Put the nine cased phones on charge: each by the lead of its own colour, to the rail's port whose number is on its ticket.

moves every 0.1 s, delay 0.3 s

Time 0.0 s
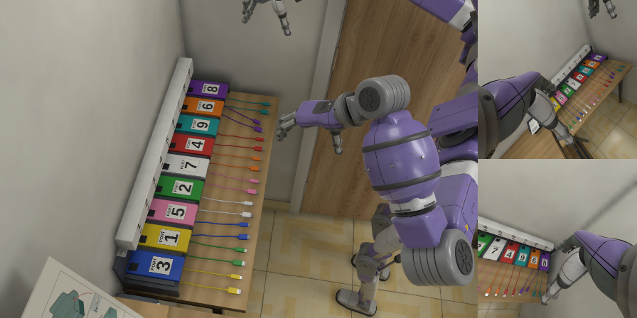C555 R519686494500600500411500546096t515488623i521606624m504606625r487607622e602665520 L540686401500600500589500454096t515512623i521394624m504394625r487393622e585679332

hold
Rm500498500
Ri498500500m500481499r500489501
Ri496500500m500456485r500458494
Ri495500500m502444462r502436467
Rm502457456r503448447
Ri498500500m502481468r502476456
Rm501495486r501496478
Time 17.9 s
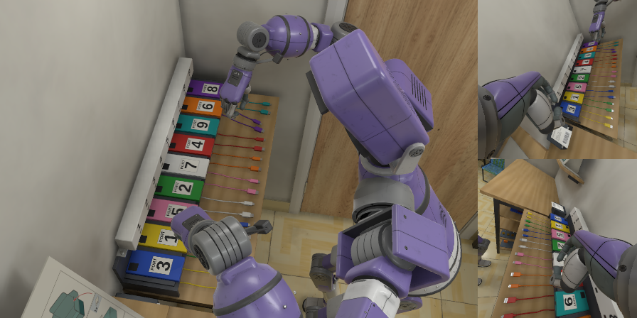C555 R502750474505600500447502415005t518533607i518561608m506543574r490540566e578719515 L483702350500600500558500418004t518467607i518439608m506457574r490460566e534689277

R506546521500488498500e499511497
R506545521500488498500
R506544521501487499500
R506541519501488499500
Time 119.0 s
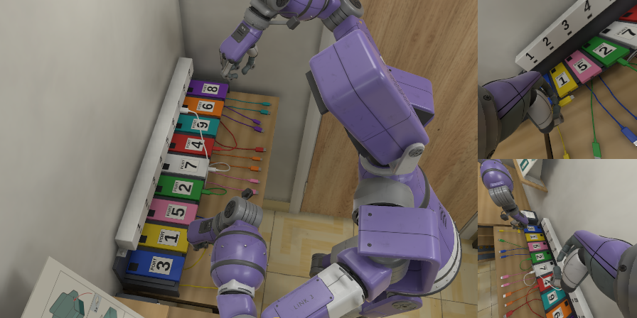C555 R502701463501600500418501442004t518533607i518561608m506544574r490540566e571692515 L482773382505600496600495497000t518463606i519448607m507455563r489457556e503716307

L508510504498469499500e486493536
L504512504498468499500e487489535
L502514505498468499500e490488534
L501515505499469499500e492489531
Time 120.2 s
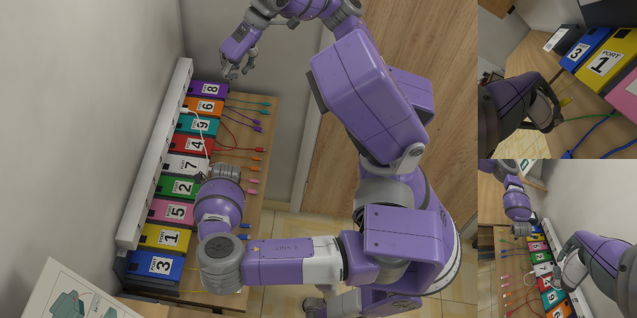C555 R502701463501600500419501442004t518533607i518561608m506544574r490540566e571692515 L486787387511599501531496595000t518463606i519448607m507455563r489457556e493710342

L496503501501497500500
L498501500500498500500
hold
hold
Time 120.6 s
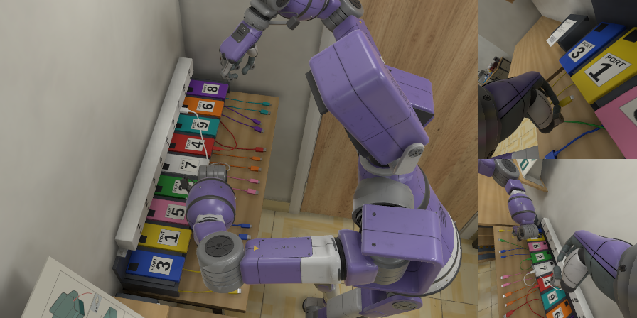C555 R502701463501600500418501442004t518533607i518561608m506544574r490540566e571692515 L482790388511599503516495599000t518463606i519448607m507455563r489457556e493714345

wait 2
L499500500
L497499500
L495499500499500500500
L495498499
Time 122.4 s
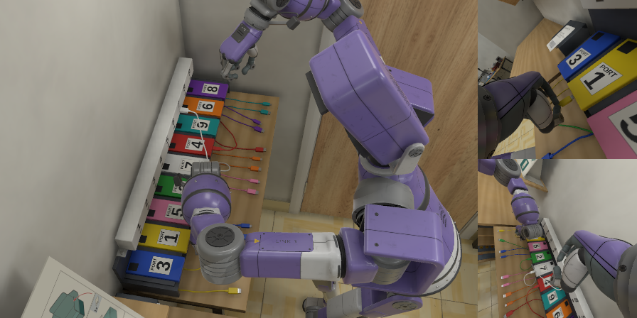C555 R502701463501600500419501442004t518533607i518561608m506544574r490540566e571692515 L478788388510599501515497599000t518463606i519448607m507455563r489457556e493710348

hold
L498500500
L498498501
hold
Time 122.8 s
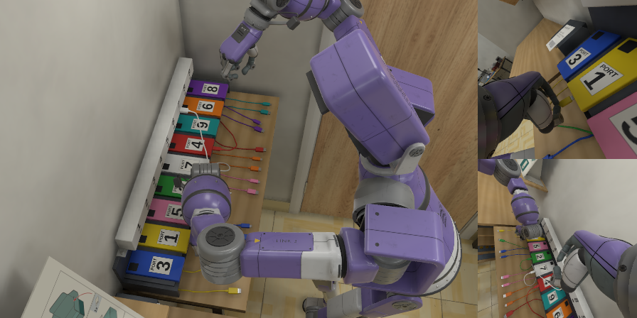C555 R502701463501600500419501442004t518533607i518561608m506544574r490540566e571692515 L478789388510599501515497599000t517463606i519448607m507455563r489457556e493710347

L498500501500500501500
L498501501501501503500
L498501500501501505500
L498501500501500506500
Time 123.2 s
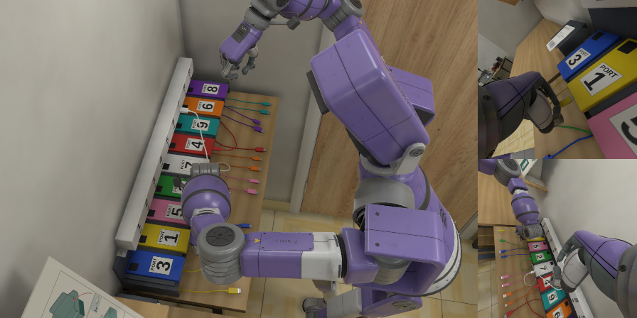C555 R502701463501600500419501442004t518533607i518561608m506544574r490540566e571692515 L478788388510599501515497599000t517463606i519448607m507455563r489457556e493710348

L498501500501500506500
L497501500501500506500
L497500500501500505500
hold
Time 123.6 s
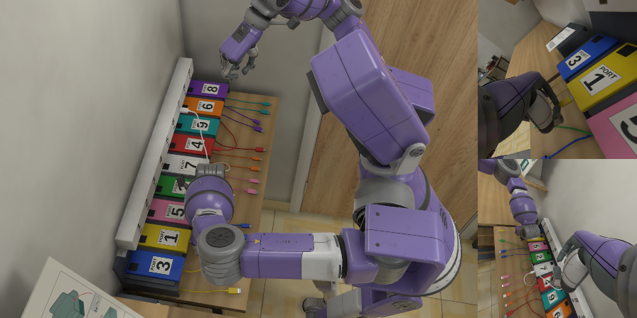C555 R502701463501600500419501442004t518533607i518561608m506544574r490540566e571692515 L477789388502600503516497599000t517463606i519447607m507455563r489457556e493710347

hold
hold
L498500500
hold
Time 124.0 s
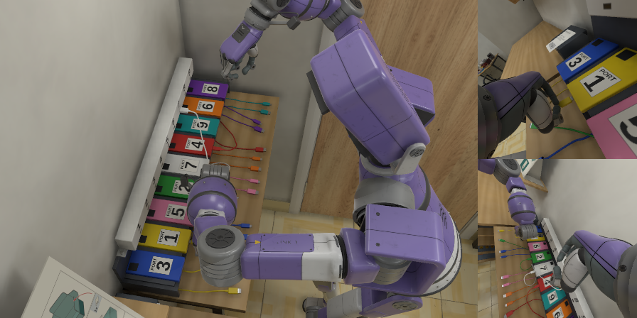C555 R502701463501600500419501442004t518533607i518561608m506544574r490540566e571692515 L477789388498600504517497599000t517463606i519447608m507455563r489457556e493709346

L497500500t502489494i502510494
L495500500t502486492i502512492
L493500500499500500500i503513492
L492500501t503486492m500500499
L490499501500500500500i502513491
L489500501
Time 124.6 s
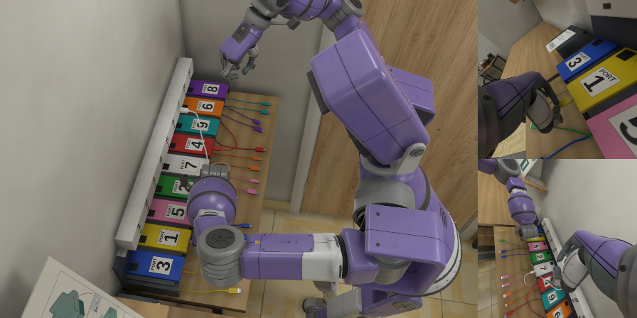C555 R502701463500600500419501442004t518533607i518561608m506544574r490540566e571692515 L477789388498600503517497599000t516463606i520447608m507455563r489457556e493709346

L488500502
L487500502
L487499502
L485498502
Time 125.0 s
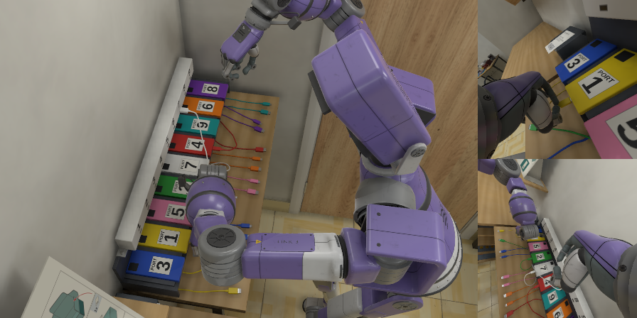C555 R502701463500600500419501442004t518533607i518561608m506544574r490540566e571692515 L475789388499600503517497599000t516462606i519447608m507455563r489457556e493710347

L483498502
L481498502
L497502500500500500500
hold
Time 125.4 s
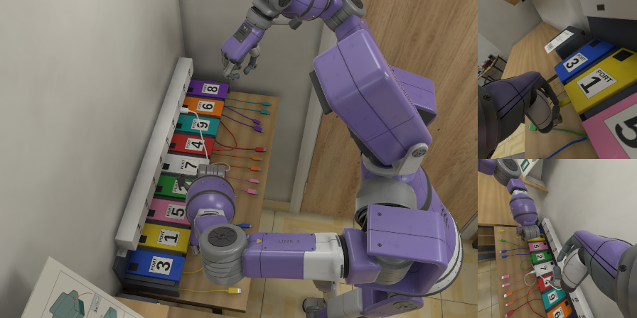C555 R503701462500600500419500442004t518533607i518561608m506544574r490540566e571692515 L475789388499600503517497599000t516462606i519447609m507455562r489457556e493710347

hold
hold
hold
hold
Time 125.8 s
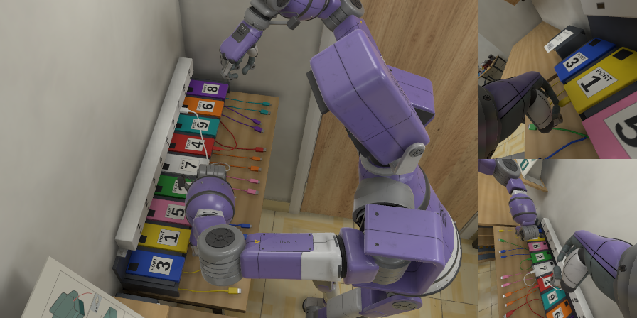C555 R502701463501600500418501442004t518533607i518561608m506544574r490540566e571692515 L476790388499600503517498599000t516462606i519447608m507455562r489457556e493710347

L499500500
L502500499
hold
Lt502487493i502513492
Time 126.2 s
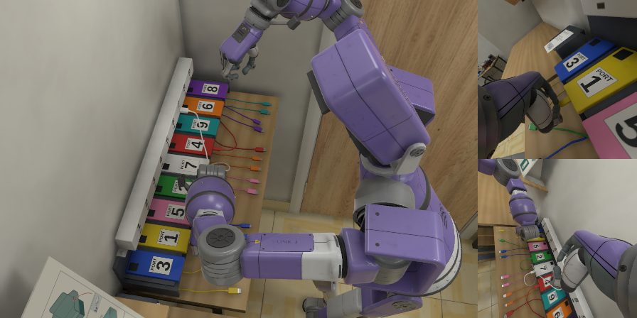C555 R502701463500600500419501442004t518533607i518561608m506544574r490540566e571692515 L476790388499600503517497599000t517462606i519447608m507455562r489457556e493710347

hold
hold
hold
hold
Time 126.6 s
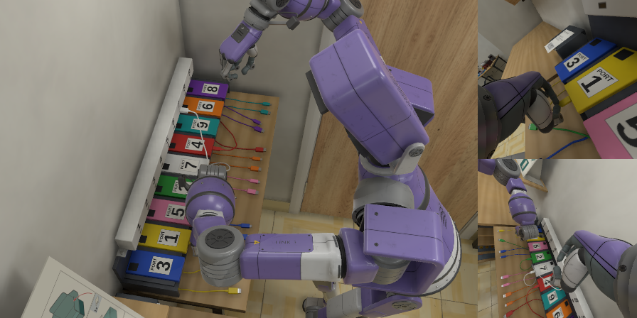C555 R502701463501600500418501442004t518533607i518561608m506544574r490540566e571692515 L476790388499600503517497599000t517462606i519447608m507455562r489457556e493710347

Lt502489494i502511493m500500501
Lt501495497i501503496m500501505r501501504
Lt500502499i499495498m500499507r501501505
Lt500505500i499492499m500501509r501503507
Lt500506501i499491500m500501508r500502507
Lt500504501i499495501m500502505r500501505
Lm500500502
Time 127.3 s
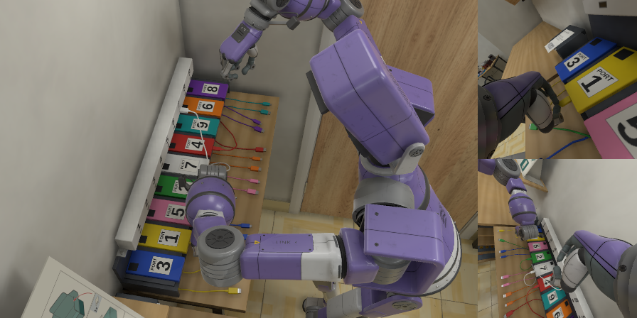C555 R502701463501600500419501442004t518533607i518561608m506544574r490540566e571692515 L476790388499600503517497599000t518462605i519445607m507455568r490458560e493710346

hold
Li500501500
hold
L501498500
L501495500
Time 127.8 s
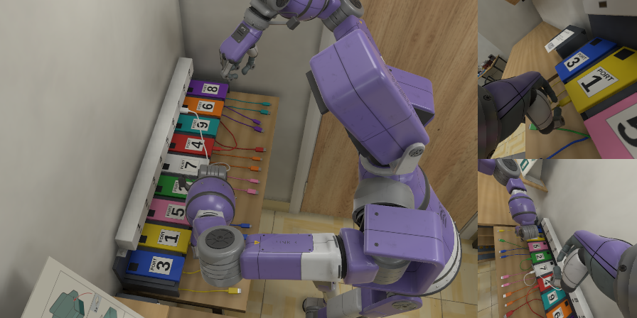C555 R502701463501600500419501442004t518533607i518561608m506544574r490540566e571692515 L476790388499600503517497599005t517467606i518438608m507456574r490460566e493710346

L502491500500502500500
L504486501500506500500
L505481503500514500500
L506477506500524500500e499477494
L508475508501532500500e500472492
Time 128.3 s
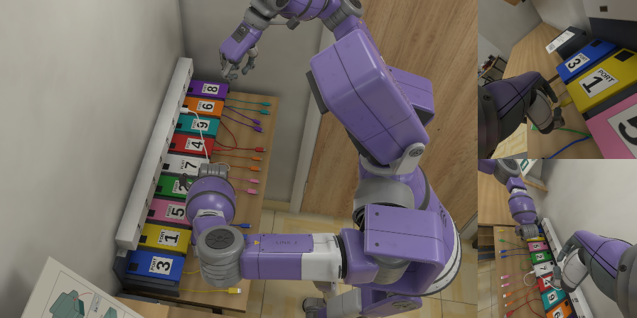C555 R502701463501600500419501442004t518533607i518561608m506544574r490540566e571692515 L477787388499600503519497598005t517467606i518439608m507456574r490460566e493708345

L509474509501538500500
L508476510501541500500
L507479511501543500500e504476482
L506484512501543500500e505479480
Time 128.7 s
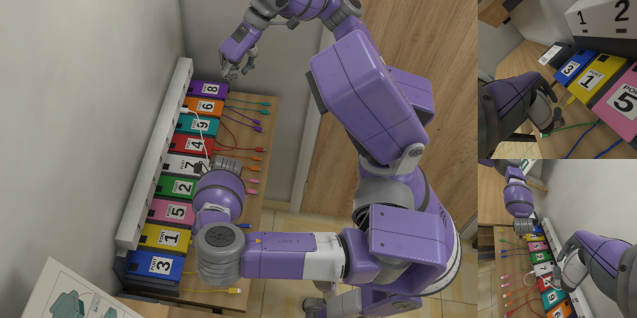C555 R502701463501600500419501442004t518533607i518561608m506544574r490540566e571692515 L479778390500600504550497587005t517467606i518439608m507456574r490460566e493700343

L504489512501543500500e506485478
L503495512501543500500e506490475
L503498512501542499500e506494474
L503500512501543499500e507496474
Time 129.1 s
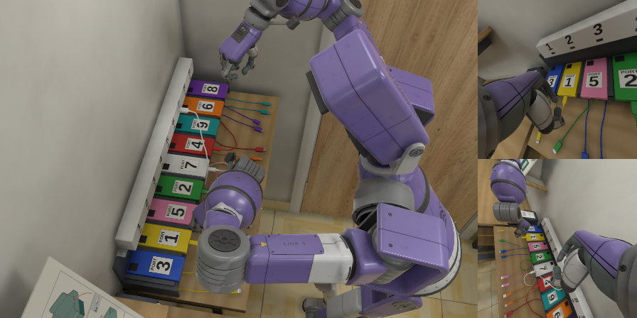C555 R502701463501600500419501442004t518533607i518561608m506544574r490540566e571691515 L483768396503600504594496533005t517467606i518439608m507456574r490460566e495689333

L503501512501544499500e507497475
L505505511501543499500e506498480
L507511511501543499500e504500488
L509517512502543499500e501500499
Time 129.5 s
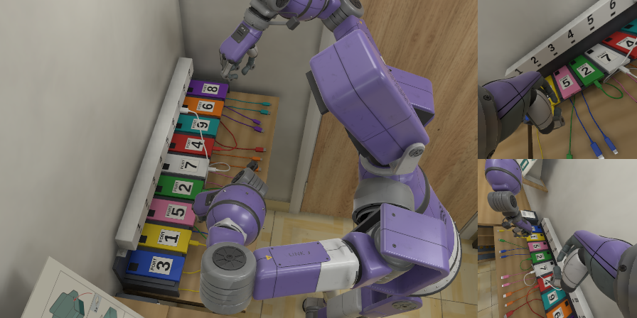C555 R502701463501600500419501442004t518533607i518561608m506544574r490540566e571692515 L485768401505600502595496470005t517467606i518439608m507456574r490460566e498686323

L512526511501543498500e497508505
L513530509500539499500e494515509
L511525507501529499500e494508515
L510523506501524499500e494496525
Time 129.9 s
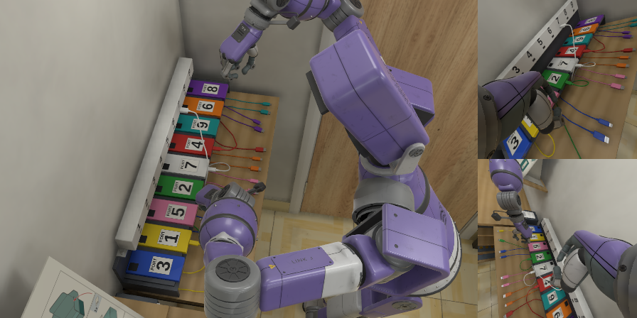C555 R502701463500600500419501442004t518533607i518561608m506544574r490540566e571692515 L488772405507600499564495423005t517467606i518439608m507456574r490460566e498686321

L508520506500522500500e495495527
L507524506500521500500e494518515
L507527505500520500500e495542498
L506525502500514499500e498545490
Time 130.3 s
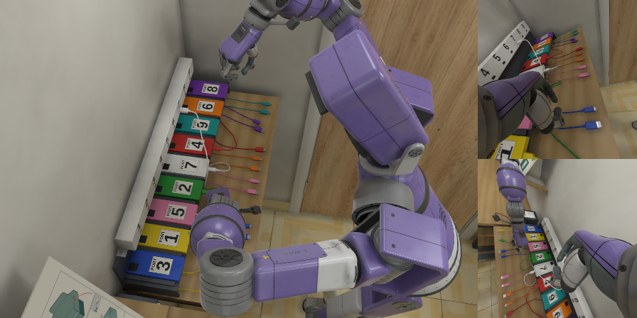C555 R502701463501600500419501442004t518533607i518561608m506544574r490540566e571692515 L493783408507600496520495402005t517467606i518439608m507456574r490460566e496688328

L502516500500507500500e501530492
L501509500
L501505500500501500500
hold
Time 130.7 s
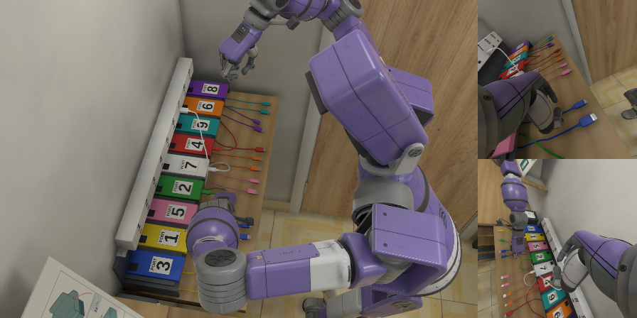C555 R502701463501600500419501442004t518533607i518561608m506544574r490540566e571692515 L496794410507600494494495400005t517467606i518439608m507456574r490460566e494701330

hold
hold
L501500500500502500500
L502501500500504500500
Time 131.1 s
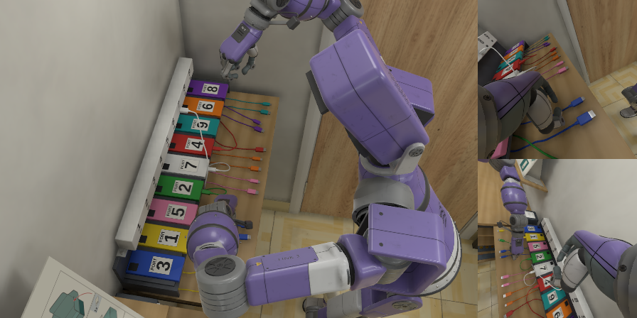C555 R502701463501600500418501442004t518533607i518561608m506544574r490540566e571692515 L496796410507600494491495401005t517467606i518439608m507456574r490460566e494705329

L504504500500509501500
L506506499500514501500
L507507499500515500500
L506508499500513500500
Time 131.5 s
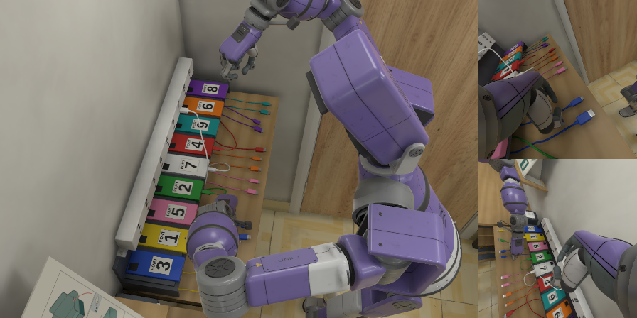C555 R502701463501600500418501442004t518533607i518561608m506544574r490540566e571692515 L497797410506600494487495401005t517467606i518439608m507456574r490460566e495707328

L504510500500509500500
L502510500500505500500
L502507500
L503504500
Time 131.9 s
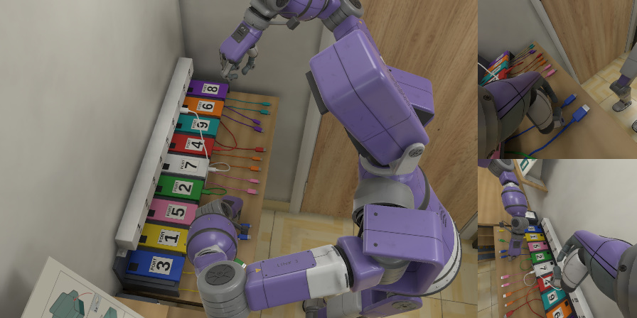C555 R502701463501600500418501442004t518533607i518561608m506544574r490540566e571692515 L499800410504600493467495406005t517467606i518439608m507456574r490460566e495714329

L504502500
L504501499
L502501500
L501501500
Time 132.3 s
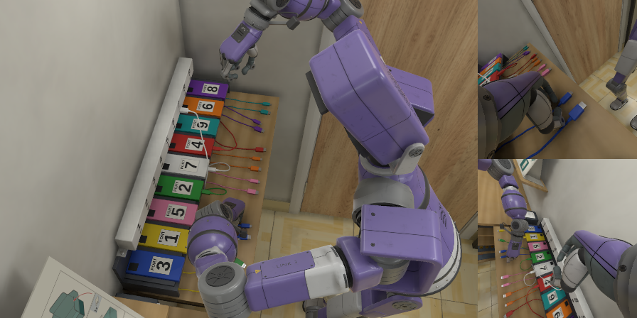C555 R502701463501600500418501442004t518533607i518561608m506544574r490540566e571692515 L500803410504600493464495407005t517467606i518439608m507456574r490460566e495715329

hold
hold
hold
Lt500495500i500505500
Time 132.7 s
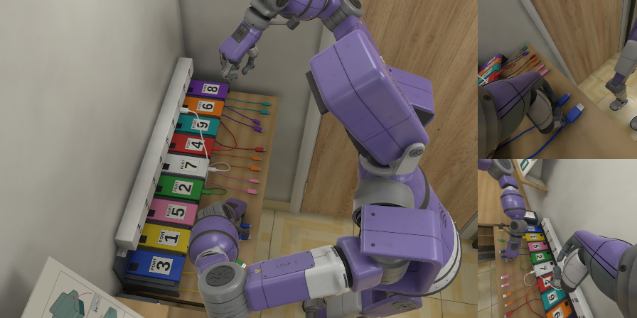C555 R502701463501600500419501442004t518533607i518561608m506544574r490540566e571692515 L501803410504600493464495407005t517467606i518439608m507456574r490460566e495716329

hold
Li501505500
Li501505500
L500501500i501505500
L500502500t500499500i500505500
Lt500501499i500501499
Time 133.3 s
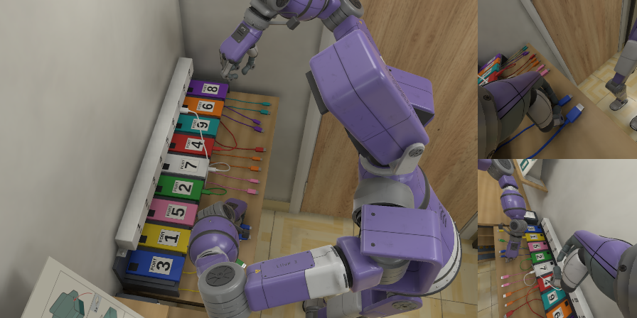C555 R502701463501600500419501442004t518533607i518561608m506544574r490540566e571692515 L501803410504600493464495407000t517463607i519444608m507456574r490460566e495715329

Lt501496498i501504498m500500498r500500498
Li501504498m500500497r500500497
L500502499m500500497
Lm500500497r500500497
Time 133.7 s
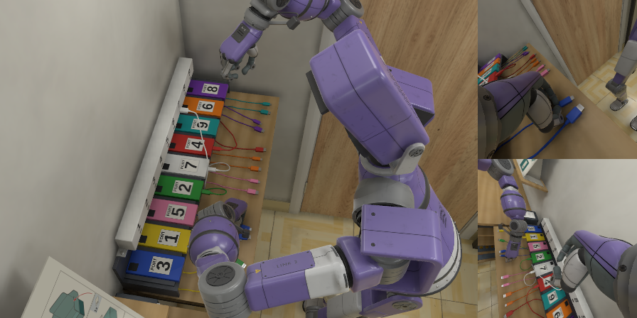C555 R502701463501600500419501442004t518533607i518561608m506544574r490540566e571692515 L502803410504600493464495407000t517463607i519447608m507456574r490460566e495716329

Lm500500497
Lm500500497r500499498
hold
hold
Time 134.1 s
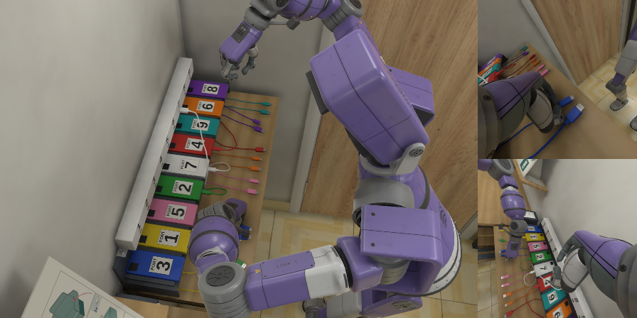C555 R502701463501600500419501442004t518533607i518561608m506544574r490540566e571692515 L501803410504600493464495407000t518463606i519448607m507456570r490460562e495716329

hold
L500500499
L500499499
L500496499
L500490499500499500500
L499484499500497500500t500495497i500505497m500500499r500500499
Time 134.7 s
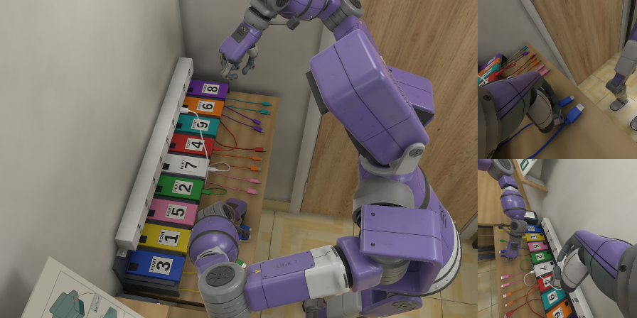C555 R502701463501600500419501442004t518533607i518561608m506544574r490540566e571692515 L501803410504600493464495407000t518463606i519447608m507456568r490459561e495716329

L496480498500493500500
L493477494501487500500t500494497i501506497m500500498r500499498
L490475491500480501500e502467486
L488474488500475501500t501493496i502507496m500500497r500499497e504467484
